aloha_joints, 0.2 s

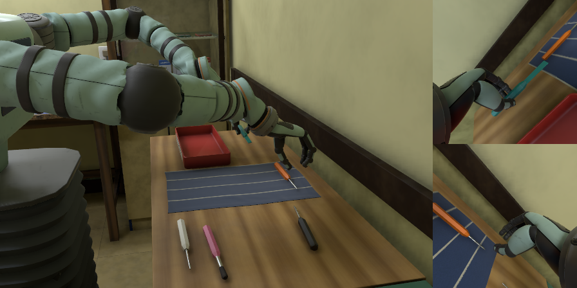R joints 83 36 -78 78 52 -69 98, 670 -69 870, 21 1 -98, 98 0 21, 20, tips 12 23 104, 18 56 105, 3 55 105. L joints 93 61 -100 98 57 -53 97, 613 201 870, 11 -1 -99, -99 4 -11, 10, tips 12 -25 105, 18 -48 105, 3 -48 105. Torso joints 216. Base. Camera 389 -828 1191, 13 94 -32, 99 -15 -3
[1.615, 1.060, -1.738, 1.712, 1.000, -0.918, 1.699, 0.13, 0.012, -0.025, 0.105, 0.018, -0.048, 0.105, 0.003, -0.048, 0.105, 1.446, 0.621, -1.368, 1.355, 0.907, -1.204, 1.706, 0.25, 0.012, 0.023, 0.104, 0.018, 0.056, 0.105, 0.003, 0.055, 0.105, 0.216, 0.000, 0.000, 0.000]

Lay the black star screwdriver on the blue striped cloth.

[1.598, 0.934, -1.697, 1.692, 0.893, -1.037, 1.866, 0.00, 0.014, -0.041, 0.100, 0.017, -0.040, 0.102, 0.003, -0.044, 0.103, 1.439, 0.732, -1.360, 1.396, 1.036, -1.199, 1.626, 0.25, 0.013, 0.022, 0.104, 0.017, 0.056, 0.105, 0.003, 0.055, 0.105, 0.215, 0.000, 0.000, 0.000]
